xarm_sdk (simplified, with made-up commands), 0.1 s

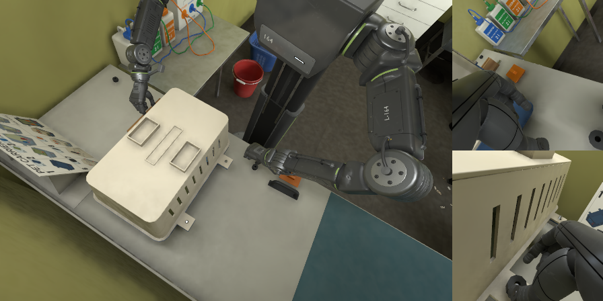R 451 -285 182, -7 37 -93, 92 37 8, 19, tips 12 17 104, 13 61 105, 5 37 62, -8 34 55, -18 32 50. L 284 110 131, 0 -5 -100, 17 98 -5, 25, tips 12 -13 104, 13 -65 106, 5 -37 62, -8 -34 56, -18 -33 50. Base. Camera 690 209 903, -40 -22 -89, -67 73 12
right.set_servo_cartesian([451.4, -284.7, 182.1, 175.0, -21.7, 113.9])
right.set_gripper_position(197)
right.move_thumb(12.2, 17.4, 104.2)
right.move_index(12.9, 60.7, 104.9)
right.move_middle(5.2, 36.5, 62.4)
right.move_ring(-8.4, 33.8, 55.4)
right.move_little(-17.6, 32.5, 49.7)
left.set_servo_cartesian([283.8, 110.3, 130.8, -177.3, 0.4, 170.3])
left.set_gripper_position(265)
left.move_thumb(12.4, -13.4, 104.5)
left.move_index(12.7, -65.2, 105.5)
left.move_middle(5.5, -36.9, 62.2)
left.move_ring(-8.4, -34.0, 55.6)
left.move_little(-18.0, -33.0, 50.1)
base.move(0.0, 0.0, 0.0)

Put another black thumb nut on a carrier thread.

right.set_servo_cartesian([451.2, -284.7, 182.2, 175.0, -21.7, 113.9])
right.move_thumb(12.1, 17.2, 104.0)
right.move_index(12.8, 60.6, 104.9)
right.move_middle(5.6, 36.4, 62.7)
right.move_ring(-8.5, 34.3, 54.7)
right.move_little(-17.3, 32.4, 49.6)
left.set_servo_cartesian([262.0, 124.9, 80.2, -178.7, 0.2, 164.7])
left.set_gripper_position(268)
left.move_thumb(12.3, -13.7, 104.5)
left.move_middle(5.5, -36.9, 62.3)
left.move_ring(-8.6, -34.0, 55.3)
left.move_little(-17.7, -33.0, 50.2)
base.move(0.0, 0.1, 0.0)
